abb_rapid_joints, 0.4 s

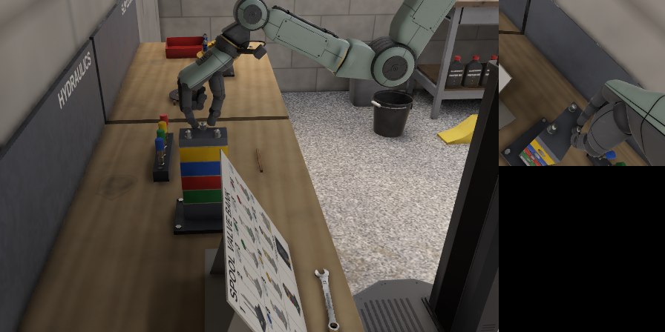R joints 2 20 96 9 -80 -14, 692 33 262, -1 0 -100, 97 23 -1, 8, tips 19 37 149, 21 75 150, 8 52 90, -14 48 80. Torso joints 833. Base. Camera 676 1062 733, -8 -86 -50, -100 9 1
MoveAbsJ [1.6,20.0,95.8,9.0,-80.2,-13.8], vmax, fine, tool0;
g_MoveTo 7.7;
Set_thumb [19.1,36.9,149.0];
Set_index [21.1,75.3,150.4];
Set_middle [8.2,52.1,89.7];
Set_ring [-13.5,48.5,79.8];
Set_torso [832.8];
Set_base [0.0,0.0,0.0];

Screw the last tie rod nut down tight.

MoveAbsJ [3.3,20.9,93.7,14.7,-80.6,-22.1], vmax, fine, tool0;
g_MoveTo 8.0;
Set_thumb [19.2,36.7,149.0];
Set_index [21.0,75.7,150.5];
Set_middle [7.8,52.1,90.0];
Set_ring [-13.5,48.5,79.9];
Set_base [0.1,0.0,0.0];
